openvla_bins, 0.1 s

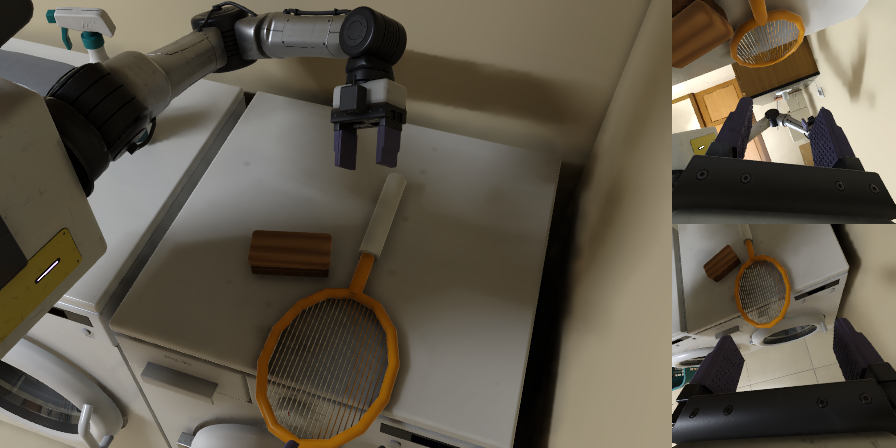R 0 236 577, 26 -15 95, 88 44 -17, 94. L 42 -92 932, -6 100 -7, 78 0 -62, 60. Base. Camera 846, 0 -64 -77

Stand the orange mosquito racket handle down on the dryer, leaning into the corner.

128 128 128 128 128 128 255 127 133 127 130 141 137 145 128 128 128
